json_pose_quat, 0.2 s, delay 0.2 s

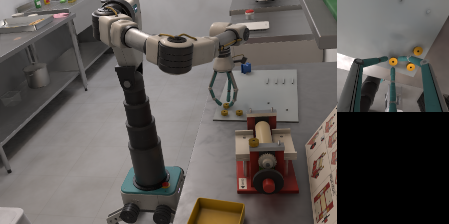R 431 -102 34, 0 0 -100, -23 -97 0, 35, tips 0 -24 200, 20 12 200, -21 12 199. Base. Camera 590 -1459 727, -26 85 -46, 97 22 -13
{"arm": {"position": [0.431, -0.102, 0.034], "rotation": [0.000, 0.993, -0.115, 0.001], "gripper": 0.035, "thumb": [0.000, -0.024, 0.200], "index": [0.020, 0.012, 0.200], "middle": [-0.021, 0.012, 0.199]}, "base": [0.000, 0.000, 0.000]}

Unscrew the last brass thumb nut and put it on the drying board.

{"arm": {"position": [0.444, -0.155, 0.102], "rotation": [0.000, 0.908, -0.419, 0.000], "index": [0.020, 0.012, 0.199]}}
